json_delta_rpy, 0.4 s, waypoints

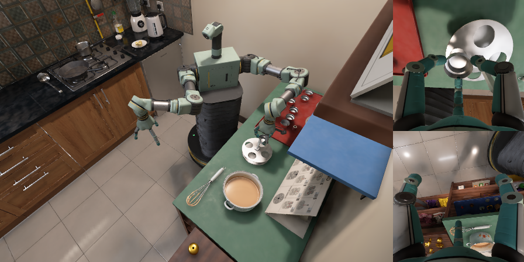R 427 -485 188, 0 0 -100, 0 100 0, 142, tips 0 -82 147, 71 41 147, -71 41 147. L 534 164 102, 0 0 -100, 96 -28 0, 53, tips 0 35 146, 31 -17 146, -29 -17 146. Base. Camera 1181 -296 1069, -63 6 -77, 18 98 -6

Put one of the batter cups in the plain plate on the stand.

{"right": {"position": {"x": 0.1, "y": 0.1, "z": -0.1}}, "left": {"position": {"x": -2.4, "y": -0.9, "z": -16.1}, "grip": 0.26, "thumb": {"thumb_x": 0.0, "thumb_y": -7.1, "thumb_z": -1.9}, "index": {"index_x": -10.0, "index_y": 5.8, "index_z": -3.0}, "middle": {"middle_x": 9.5, "middle_y": 5.1, "middle_z": -3.0}}}
